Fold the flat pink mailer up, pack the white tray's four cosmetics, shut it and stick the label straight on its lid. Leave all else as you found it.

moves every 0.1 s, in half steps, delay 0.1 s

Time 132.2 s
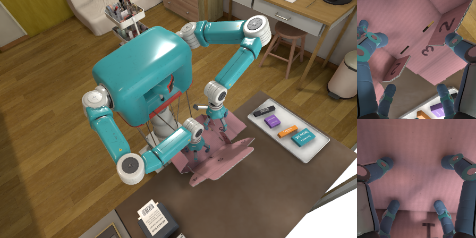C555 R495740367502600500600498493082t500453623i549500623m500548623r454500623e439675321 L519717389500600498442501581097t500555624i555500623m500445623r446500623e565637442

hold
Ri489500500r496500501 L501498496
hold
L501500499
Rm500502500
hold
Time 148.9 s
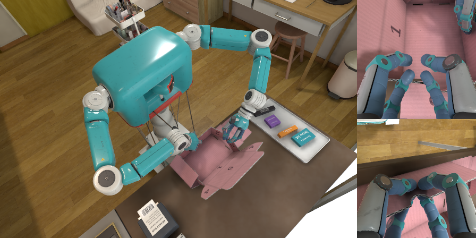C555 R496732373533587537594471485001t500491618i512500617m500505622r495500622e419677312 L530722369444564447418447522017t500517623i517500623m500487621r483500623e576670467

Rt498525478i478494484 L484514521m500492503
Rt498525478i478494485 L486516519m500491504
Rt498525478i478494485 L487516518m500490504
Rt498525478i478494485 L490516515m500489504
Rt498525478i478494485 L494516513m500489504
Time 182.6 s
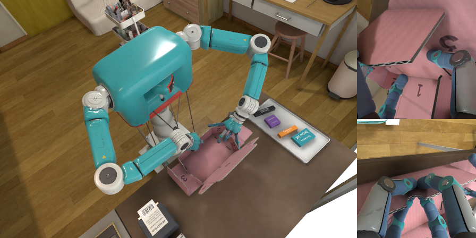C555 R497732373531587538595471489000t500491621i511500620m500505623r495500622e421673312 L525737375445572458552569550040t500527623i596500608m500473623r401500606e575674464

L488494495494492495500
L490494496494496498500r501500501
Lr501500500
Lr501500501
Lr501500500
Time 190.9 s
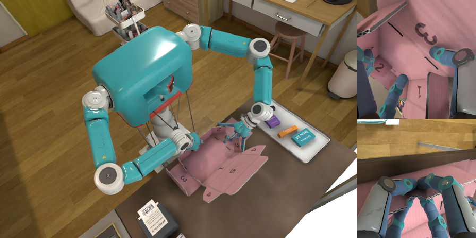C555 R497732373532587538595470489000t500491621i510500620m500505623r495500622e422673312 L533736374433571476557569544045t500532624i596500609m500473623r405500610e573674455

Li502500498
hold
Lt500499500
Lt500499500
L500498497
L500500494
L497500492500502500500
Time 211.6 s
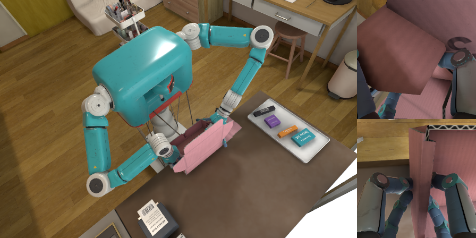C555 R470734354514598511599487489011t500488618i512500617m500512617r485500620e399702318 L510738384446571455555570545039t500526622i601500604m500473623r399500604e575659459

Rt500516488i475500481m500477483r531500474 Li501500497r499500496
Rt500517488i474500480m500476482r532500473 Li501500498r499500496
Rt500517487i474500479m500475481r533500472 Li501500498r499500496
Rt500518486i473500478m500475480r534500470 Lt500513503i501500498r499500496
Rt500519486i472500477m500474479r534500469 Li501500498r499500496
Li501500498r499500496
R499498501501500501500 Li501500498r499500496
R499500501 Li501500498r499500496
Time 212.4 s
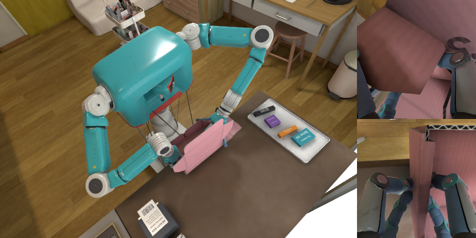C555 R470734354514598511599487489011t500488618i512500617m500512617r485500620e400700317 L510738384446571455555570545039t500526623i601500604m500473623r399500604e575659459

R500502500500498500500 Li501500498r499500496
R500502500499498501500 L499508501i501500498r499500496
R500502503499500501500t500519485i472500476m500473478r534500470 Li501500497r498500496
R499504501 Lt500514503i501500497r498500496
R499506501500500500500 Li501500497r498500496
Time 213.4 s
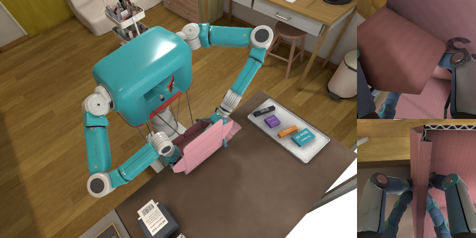C555 R470734354511599509599490489011t500488618i512500617m500512617r485500619e401700317 L510738384446571455555570545039t500526622i601500604m500473623r399500604e575659459

Li501500497r498500495
Li501500497r498500496
Li501500497r498500496
Lt500513503i501500497r498500496
R499508501499500504500e504494498 Li501500497r498500496
R499508501496500507500e514484494 Li501500497r498500496
R500508503494500510500e523474489 Li501500497r498500496
R500508503490500515500e535468488 Li501500497r498500496
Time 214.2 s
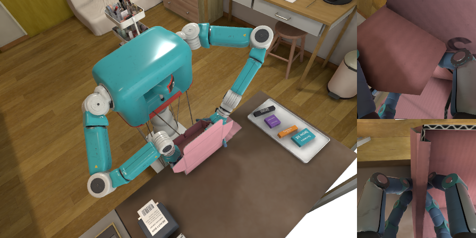C555 R470734354508599506599493489010t500488618i512500617m500512617r485500620e404697316 L510738384446571455555571545039t500526622i601500604m500473623r399500604e575659459

R500508503488500516500e542466492 Lt500513504i501500497r498500496
R500508503487500518500e546462493 Li501500497r498500496
R500508503487500518500e548464497 Li501500497r499500496
R500508503487500518500e545470500 Li501500497r499500496
R499508501490500515500e538476502 Li501500497r498500496
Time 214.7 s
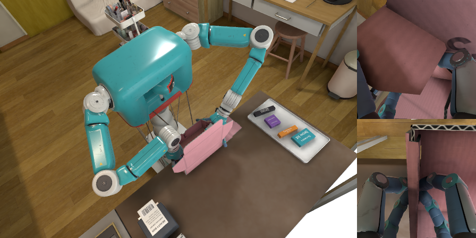C555 R470735354494600495599505490011t500487618i512500616m500511616r486500620e416686314 L510738384446571455555570545039t500526623i601500604m500473623r399500604e575659459

R499508501492500512500e528482501 Li501500497r498500496
R497508500495500509500e520486502 Li501500497r498500496
Re510490501 Li501500497r498500496
R497508500i473500478m500475480 Li501500497r498500496
Li501500497r498500495
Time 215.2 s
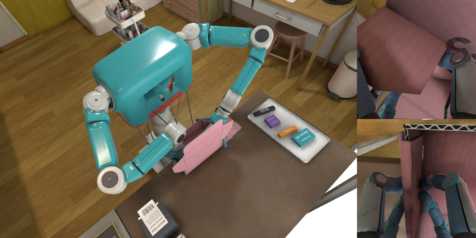C555 R470735354488599490599511490012t500486619i512500616m500511616r486500620e420682314 L510738384446571455555570545039t500526623i601500604m500473623r399500604e575659459

Li501500497r498500495
Li501500497r498500495
R500498500500500500500 Lt500514503i501500497r498500495
Li501500497r498500495
Li501500497r498500495
Li501500497r498500496
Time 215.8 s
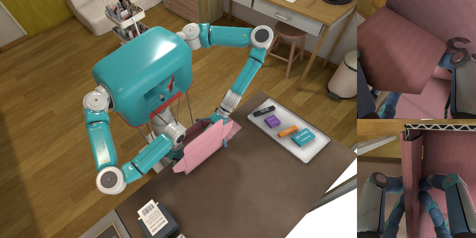C555 R470735354489599491599510490012t500486619i512500616m500511616r486500620e419682313 L510738384446571455555570545039t500526623i601500604m500473623r399500604e575659459

Li501500497r498500496
R500498500500500500500 Li501500497r498500496
Lt500514502i501500497r498500496
Li501500497r498500496
Li501500497r498500496
Li501500497r498500496
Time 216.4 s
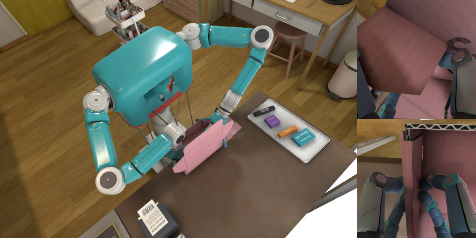C555 R470735354490599492599510490012t500486619i512500616m500511616r486500620e419682313 L510738384446571455555570545039t500526622i601500604m500473623r399500604e575659459

R499502501497500503500t500517488i477500484m500478485r529500476 Lt500513503i501500497r498500496
R499506501496502504500t500506497i491500497m500492498r514500492e514490502 Li501500497r498500496
R499508501t500494503i507500505m500508506r496500502e513486501 Li501500497r498500496
Rt500491504i512500507m500513507r491500503e508488499 Li501500497r498500496
Rt500489504i514500507m500515507r489500503 Li501500497r498500496
R500500500500500500500t500492503i513500505m500513505r490500503 Li501500497r498500496
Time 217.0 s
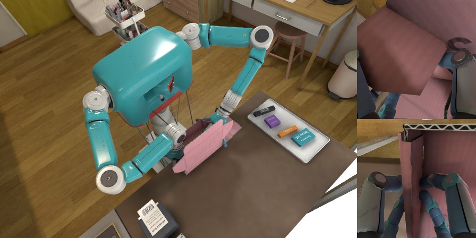C555 R470736354488599491599511489025t500480622i518500621m500519621r481500622e421679313 L510738384446571455555570545039t500526622i601500604m500473623r399500604e575659459

R500496500t500498501i509500503m500504502r496500501 Lt500513504i501500497r498500496
R499494501m500499500r500500501 Li501500497r498500496
R499492501m500497499r502500500 Li501500497r498500496
R500492500i499500500 Li501500497r499500496
R499492499i496500498m500496498 Li501500497r499500496
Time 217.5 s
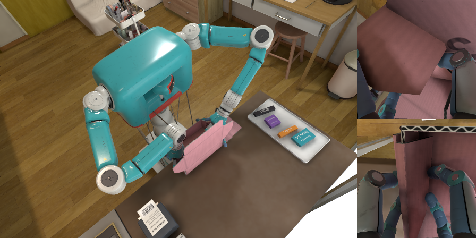C555 R470735355488599491599511489037t500476624i529500625m500526624r476500624e421679313 L510738384446571455555570545039t500526623i601500604m500473623r399500604e575659458

Ri495500498m500496498 Li501500497r499500496
Rm500496498 Li501500497r498500496
Rm500496498 Li501500497r498500496
R500498500i497500500m500496499 Li501500497r498500496
Ri497500499 Lt500514503i501500497r498500496
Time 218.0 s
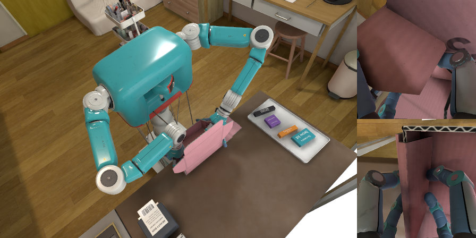C555 R470734354488599491599511489035t500476624i525500624m500524623r476500624e421678313 L510738384446571455555570545039t500526623i601500604m500473623r399500604e575659458

Li501500497r498500496
R497496500503500497500 Li501500497r498500496
R495494503505500494500i498500499m500497499 Li501500497r498500496
R492492506509500487500 Li501500497r498500496
R489488509513500482500t500503500m500498500r503500500 Li501500497r498500496
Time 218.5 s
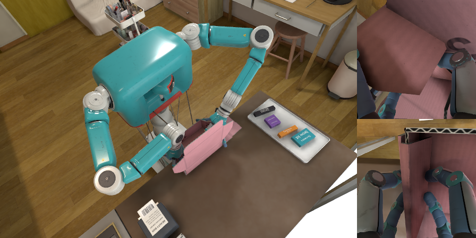C555 R470734355493600495599506489033t500476624i523500623m500523623r476500624e417678312 L510738384446571455555570545039t500526623i601500604m500473623r399500604e575659458

R486488509516500482500t500506499i501500500m500501500r506500499 Li501500497r498500496
R489488509515500484500t500506500r506500500 Li501500497r498500496
R492492506509500490500t500505500r506500500 Li501500497r498500496
R496494504505500494500t500502500i498500500m500498500r503500499 Li501500497r500500498
Rt500515492i477500489m500477489r523500487 Li501500497r501500498
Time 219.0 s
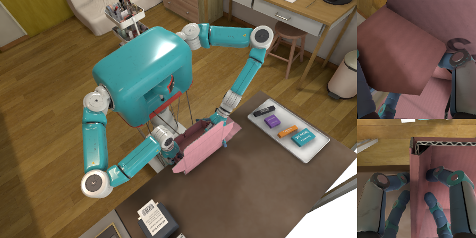C555 R468732357505600505599495489030t500481624i525500623m500524623r480500624e407679310 L510738384446571455555570545039t500526623i601500604m500473623r400500604e575659458

Rt500526482i462500474m500462474r537500471 Li501500497r500500498
Rt500529477i460500467m500460468r540500463 Li501500497r500500497
Rt500525479i469500474m500470475r537500463 Li501500498r500500497
Rt500524481i470500475 Lt500515503i500500498r499500497
Li500500498r499500497
Rt500523481 Li500500498r499500496
Lt500515502i500500498r499500496
R502498504 Li500500498r499500496
R502500504i470499475m499471476r538499463 Li500500498r499500496
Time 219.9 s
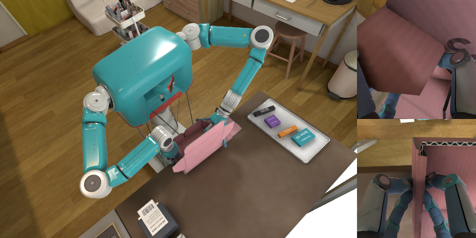C555 R467732357505600505599495489010t500489619i513500618m500512618r486500621e407679310 L510738384445571455555571545039t500526623i601500603m500473623r400500605e575660459

R502502504 Lt500515503i500500499r498500496
R502506504i470499475m499471476r538499462 Li500500499r498500496
R502508504i470499475m499471476r538499462 Li500500499r498500495
R502510504i468500472m500469472r537500465 Li500500499r498500495
R500514503 Li500500499r498500495
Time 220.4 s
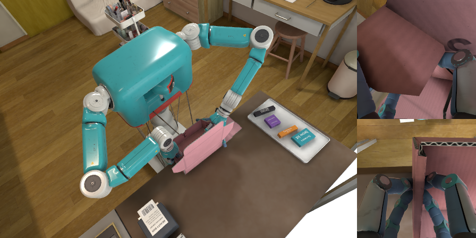C555 R467733357506600505599495489010t500489619i513500618m500512618r486500621e407680310 L510738384446571455555571545040t500526622i601500604m500473623r400500605e575660459

R500520503 Li500500499r498500495
R500522503 Lt500514504i500500499r498500495
R500526503 Li500500499r498500495
R500528503 Li500500499r498500495
R497528503 Li500500498r498500495
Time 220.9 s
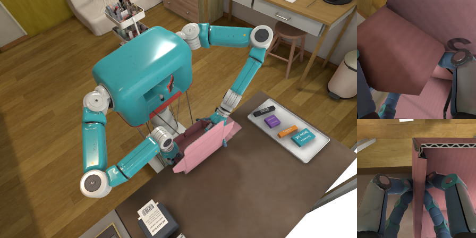C555 R468733357507600505599494489009t500490618i513500618m500512618r487500620e406680310 L510738385446571455555570545040t500526622i601500604m500473623r399500604e575659459

R497528503 Li500500498r498500495
Li500500498r498500495
Li500500498r498500495
Li500500498r498500495
Li500500498r498500495
Li500500498r498500495
Li500500498r498500495
Li500500498r498500496
Li500500498r498500496
Li500500498r498500496
Li500500498r499500496
Li501500498r499500496
Li501500498r499500496
Li501500498r498500496
Lt500514504i501500498r498500496
Li501500498r498500496
Li501500498r498500496
Lt500514503i501500498r498500496
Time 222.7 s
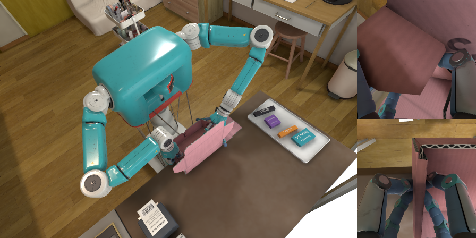C555 R468734357507600505599494489009t500490618i513500618m500513618r487500620e406681310 L510738385446571455555570545039t500526623i601500604m500473623r399500604e575659459

Li501500498r498500496
Li501500498r499500496
Li501500498r499500496
Li501500497r499500496
Li501500497r498500496
Li501500497r498500496
Li501500497r498500496
Li501500497r498500496
Lt500514502i501500497r498500496
Li501500497r498500496
Li501500497r498500496
Li501500498r499500496
Li501500498r499500496
Li501500498r499500496
Li501500498r499500496
Li501500498r499500496
Li501500498r499500496
Li500500498r499500496
Lt500514504i500500498r499500496
Li500500498r499500496
Li500500498r499500496
Li500500498r499500496
Lt500514503i501500498r499500496
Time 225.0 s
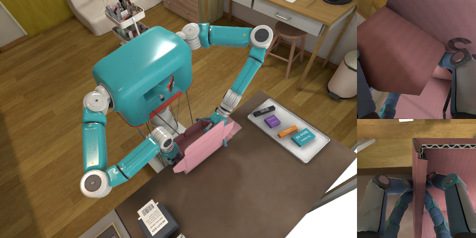C555 R468734357507600505599494489009t500490618i513500618m500513618r487500620e406681310 L510738385446571455555570545039t500526623i601500604m500473623r399500604e575659459

Li501500498r499500496
Li501500498r499500496
Li501500498r499500496
Li501500498r499500496
Li501500498r499500496
Li501500498r499500496
Li501500498r499500496
Li501500498r499500496
Li501500498r499500496
Li501500498r499500496
Lt500513503i501500498r499500497
Li501500498r499500497
Li501500498r499500496
Li501500498r499500496
Li501500498r499500496
Li501500498r499500496
Li501500498r499500496
Li501500498r499500496
Li501500498r499500496
Li501500498r499500496
Li501500498r499500496
Li501500498r499500496
Li501500498r499500496
Li501500498r499500496
Li501500498r499500496
Li501500498r499500496
Li501500498r499500496
Li501500498r499500496
Li501500498r499500496
Li501500498r499500496
Li501500498r499500496
Li501500498r499500496
Li501500498r499500496
Li501500498r499500496
Li501500498r499500496
Li501500498r499500496
Li501500498r499500496
Lt500513502i501500498r499500496
Li501500498r499500496
Li501500498r499500496
Lt500513503i501500498r499500496
Li500500498r499500496
Li500500498r499500496
Li500500498r499500496
Li500500498r499500496
Li500500498r499500496
Li500500498r499500496
Lt500513504i500500498r499500496
Li500500498r499500496
Li500500498r499500496
Li500500498r499500496
Lt500513503i500500498r499500496
Li500500498r499500496
Li500500498r499500496
Li500500498r499500496
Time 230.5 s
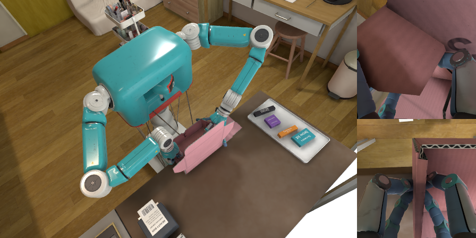C555 R468734357507600505599494489009t500490618i513500618m500513618r487500620e406681310 L510738385446571455555570545039t500526623i601500604m500473623r399500604e575659459

Li500500498r499500496
Li500500498r499500496
Li500500498r499500496
Li501500498r499500496
Li501500498r499500496
Li501500498r499500496
Li501500498r499500496
Li501500498r499500496
Li501500498r499500496
Li501500498r499500496
Li501500498r499500496
Li501500498r499500496
Li501500498r499500496
Li501500498r499500496
Li501500498r499500496
Li501500498r499500496
Li501500498r499500496
Li501500498r499500496
Li501500498r499500496
Li501500498r499500496
Li501500498r499500496
Li501500498r499500496
Li501500498r499500496
Li501500498r499500496
Li501500498r499500496
Li501500498r499500496
Li501500498r499500496
Li501500498r499500496
Li501500498r499500496
Li501500498r499500496
Li501500498r499500496
Li501500498r499500496
Li501500498r499500496
Li501500498r499500496
Li501500498r499500496
Li501500498r499500496
R499524501503500500500 L499506499i501500498r499500496
R499520501504500498500 L500504500i501500498r499500496
R500514500504500496500 L503500500i501500497r499500496
R500508500504500496500 L506496502i501500497r499500496
R500506500504500496500 L513492509501502501500i501500497r499500496
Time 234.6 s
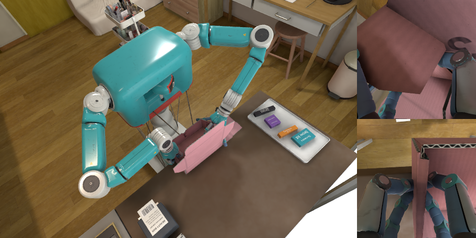C555 R468734357509599507599491488009t500490618i513500619m500513619r487500620e405681310 L511737385446571455555570545041t500528623i600500604m500473623r399500604e575659459

R499504501504500496500 L525490517503504500500i501500497r499500496
L537486525505504494500t500507501i500500499r502500501
L543482530509504487500t500503500i499500501r503500503
L543474533516502479500t500498499i499500501
L542470532522500472500t500492499e493426499
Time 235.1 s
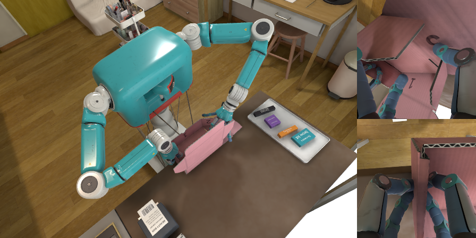C555 R468733357512599509599490488010t500490618i513500619m500513619r488500620e403681310 L520734391449577461561564547050t500537625i597500608m500473623r404500609e577657468

L533466526529500464500t500491499
L524466518534500458500t500493499i501500499
L513468512534500455500
L509470508532500458500i501500499
L506478505525500469500
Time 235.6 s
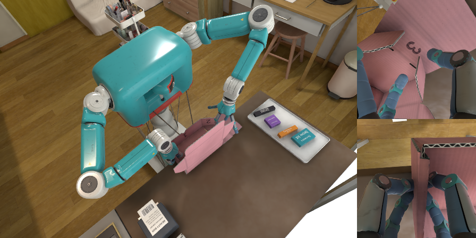C555 R468733357512599509599489488010t500490618i513500619m500513619r488500620e403681310 L528725397484598489578519560041t500528624i596500609m500473623r405500610e570635456

L504486504516498479500
hold
hold
hold
hold
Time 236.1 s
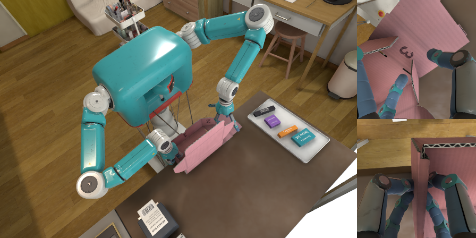C555 R468733357512599509599489488010t500490618i513500619m500513619r488500620e403681310 L528723397493600496578508562041t500528624i596500609m500473623r405500610e567632452

hold
L497498500
hold
L497498500
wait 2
Lt500501500i501500499m500499500
Lt500509502i497500503m500491502r503500502
Lt500524504i488500509m500475504r511500508
Lt500535501i481500512m500462501r518500511
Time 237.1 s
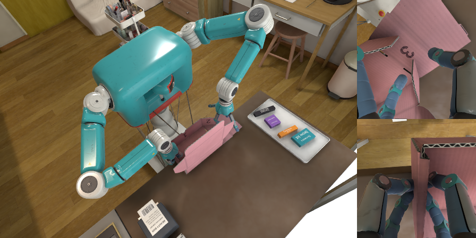C555 R468733357512599509599489488010t500490618i513500619m500513619r488500620e403681310 L528723397493600496578508562049t500532625i594500611m500469624r407500612e567632452

Lt500533498i481500511m500462498r518500510
Lt500523496i488500506m500474496r511500505
Lt500513497i495500501r504500501
Li500500498r499500498
hold
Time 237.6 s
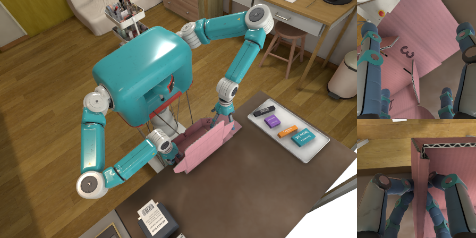C555 R468733357512599509599489488010t500490618i513500619m500513619r488500620e403681310 L528723397493600496578508562126t500571624i569500626m500428624r431500626e567632452

hold
L496506499501500499500i503500498e494500486
L491514495503500497500e489500474
L484524491505500494500
L480534490505498491500t500497500i498500500m500503500r503500500
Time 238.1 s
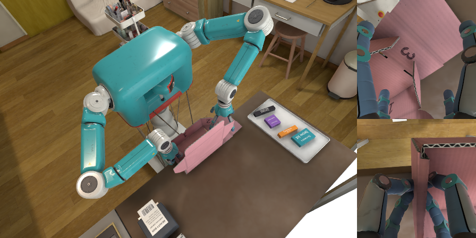C555 R468733357512599509599489488010t500490618i513500619m500513619r488500620e403681310 L526727396495600498579505562126t500573623i573500623m500427624r427500623e565632447

L478534489504498493500t500493502i489500503m500510503r511500503
L481528486t500497500i497500500m500503499r504500500
L484520488501500499500t500497501i497500501m500502501r503500501
L485512490t500488502i483500503m500516503r517500503
L488506492t500499499i499500499m500500499r501500499
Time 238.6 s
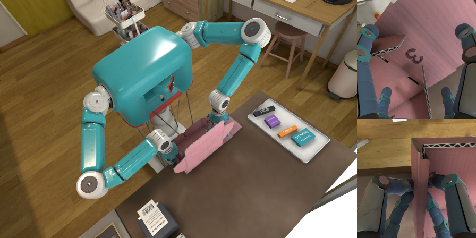C555 R468733357512599509599489488010t500490618i513500619m500513619r488500620e403681310 L521734393499600500578501562118t500566625i565500625m500435625r436500625e562637437

L490502494t500499498i500500498m500499498r500500498
L491500495t500501498i504500497m500495497r496500497
L493500496t500497499i500500498m500500498r500500498
L496502496t500495500i497500499r504500499
L496500496t500494500i495500500m500503500r505500500
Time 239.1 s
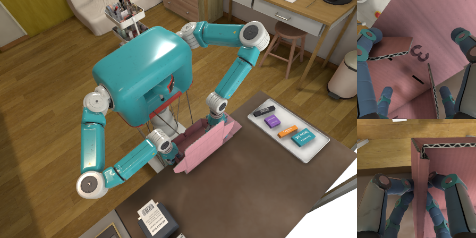C555 R468733357512599509599489488010t500490618i513500619m500513619r488500620e403681310 L519735391499600500578501562112t500562623i562500623m500437624r439500623e561638435

L494498498i495500500m500504500r505500500
L493498496i499500500m500504500r506500500
L493498493m500504500
L490498494t500495500m500508500r506500500
L487498491t500497501i489500501m500509501r510500501
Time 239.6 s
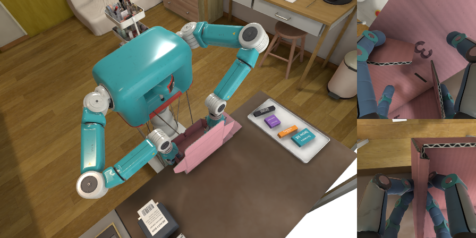C555 R468733357512599509599489488010t500490618i513500619m500513619r488500620e403681310 L518735390499600500578501562102t500557623i559500623m500442623r446500623e560638434

L484498488t500483500i469500498m500528499r528500497
L481498486t500468495i449500487m500546489r546500486
L476500482t500464491i449500480m500549482r548500479
L472500478t500483495i475500490m500524490r523500490e474500472
L470500476t500514503i518500507m500482506r481500508e474500472
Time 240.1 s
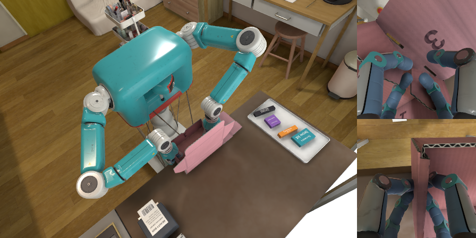C555 R468733357512599509599489488010t500490618i513500619m500513619r488500620e403681310 L512736385499600500578501562016t500520617i507500610m500491612r494500609e555639428

L472500478t500534506i543500513m500458511r454500514
L478500480t500531504i547500509m500457509r453500510
L482498487i542500500m500471502r457500500
L488490492i531500496r468500496
L494470498i522500495r477500495
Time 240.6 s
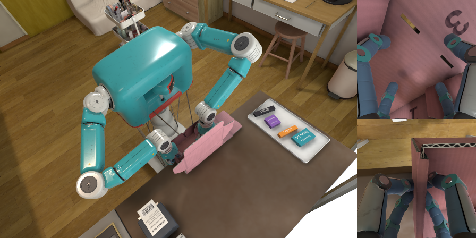C555 R468733357512599509599489488010t500490618i513500619m500513619r488500620e402681310 L506736381498600500578501562093t500554623i556500623m500448624r445500623e551641423

L499452499i514500496
L499440499500498500500i511500497r488500496
R497506500 L499438499500496500500t500492500i502500499m500504500r496500499
L494452495499488501500t500488500i488500501m500512500r511500501
L490474491498480506500t500490500i485500501r515500501
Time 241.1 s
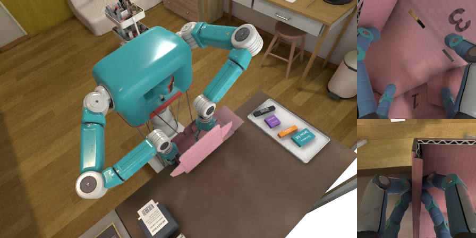C555 R468733357513599510599488488010t500490618i513500619m500513619r488500621e402681310 L506723380498600500577502564092t500552623i564500622m500446623r435500622e552634426

L485492484496470507500i485500501m500512500r514500501e494494498
R497506500500500503500 L482498481495464509500t500499500i487500500m500512500r512500500e491498492
L479500481496462510500i487500500m500512500r512500500e494504492
L479502481496462510500t500498500i488500500m500512500r512500500e494504492
L479504481495464512500t500495500i488500500m500512500r512500500
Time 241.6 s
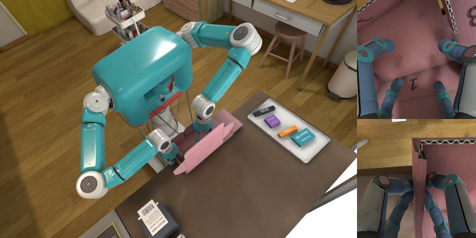C555 R468733357512599509599489488009t500490618i513500619m500513619r488500621e402681310 L501722376491599495553509584067t500545623i542500623m500464623r456500623e550633426

L480504480494468513500t500489500i488500500m500512500r512500500
L480508480491474516500t500488500i488500500m500506500r512500500
L479512481491480519500t500488500i488500500m500505500r512500500
L481514483490484520500t500488500i495500500r507500500
L481514483490484520500t500495500i495500500r505500500
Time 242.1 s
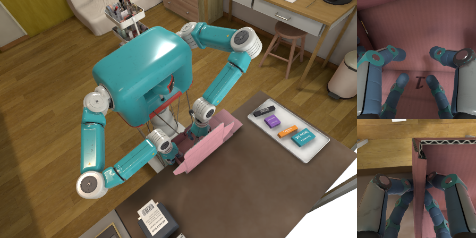C555 R468733357512599509599489488009t500490618i513500619m500513619r488500621e403681310 L495725369477596484526522594039t500529623i525500623m500477623r474500623e552638425

L479514481490486520500t500494500i497500500r504500500
L479516481490486520500t500497499i494500499m500506498r506500499
L481516483490486520500t500489496i485500494m500516493r516500494e506522500
L481516483488488519500t500496498i495500498m500505498r505500498e507520501
L482516487488490519500t500500501i503500501m500495501r497500501e507528501
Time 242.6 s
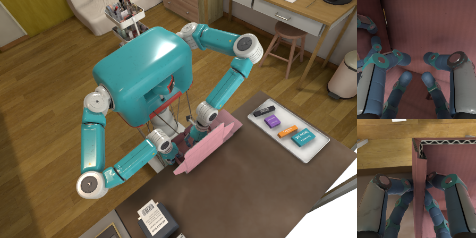C555 R468733357512599509599489488010t500490618i513500619m500513619r488500621e403681310 L489729364463588471508534594018t500518621i515500620m500487620r485500620e554645425

Re501498501 L484516488487494521500t500504502
L488518492487498518500
L490516491485500516500m500497501
L488520495488500516500
L491514492490500515500
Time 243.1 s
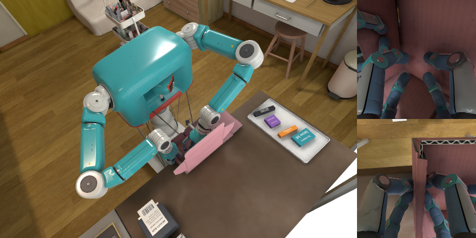C555 R468733357512599509599489488009t500490618i513500619m500513619r488500621e403680310 L485734361450577460498546589031t500522623i522500623m500478623r478500623e557654426

L494510495491500510500
L496506496493500507500
L499502499496500504500
hold
hold
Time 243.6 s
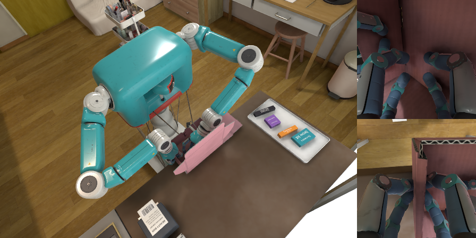C555 R468733357512599509599489488009t500490618i513500619m500513619r488500621e403680310 L485736360445571456495550586031t500522623i522500623m500478623r478500623e558659428

hold
L497498497503500500500
L493500493506500500500
L488504489510500501500
L485506490511500502500e483504483
R499506501 L488508492510500501500
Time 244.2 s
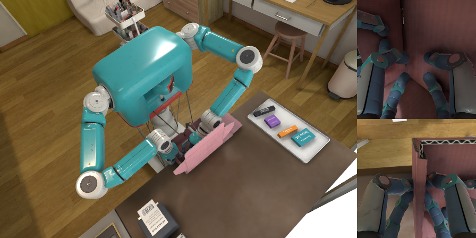C555 R468733357512599509599489488009t500490618i513500619m500513619r488500621e403680310 L483737358445573460495545589031t500522623i522500623m500478623r478500623e555659424

R499504501 L491510495507500501500
R500502500 L496512499
R501500499501498501500t500521483i468500471r535500466 L497512500
R503496500t500514490i476500481m500475481r527500478 L497510500501500499500
R503496500501498499500t500497501i495500497m500495497r505500495 L499510501r495500502
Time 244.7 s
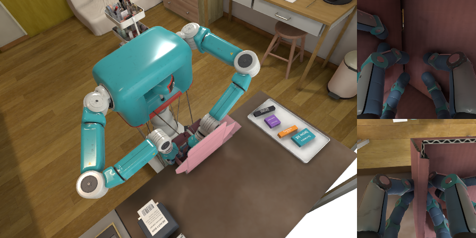C555 R468733357510599509599491489010t500490618i513500619m500513619r488500620e403680310 L481740357444574463494541591028t500520622i522500623m500478623r482500621e554662423

R501494501t500485505i511500503m500511503r488500502 Lt500504502r493500503
Rt500482505i515500504m500514504r484500503 Lr492500503
Rt500482505i516500504m500516504r483500503 Lt500506503r491500504
R499496499t500492502i513500503m500513503r490500502 Lr490500504
R500492497501500499500t500499500i509500501m500509501r497500500 Lt500507503r489500504
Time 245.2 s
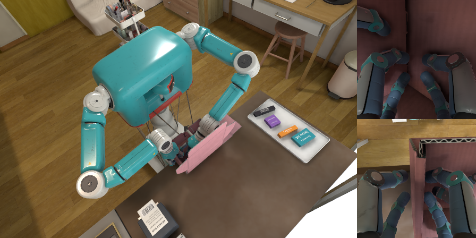C555 R469733357511599510599490489041t500472623i527500623m500526623r473500623e403680310 L481740357444574463494541591028t500519622i522500623m500478623r483500621e554662423

R501488499504500496500i505500501r501500500 Lt500508503r488500504
R503482497508500491500 Lr487500504
R503478497510500485500t500503500i497500500r503500500 Lt500509504r485500505
R502476494516500479500t500503500i493500499m500499499 Lr484500505
R502478491523500475500t500505500i493500499r505500500 Lt500510503
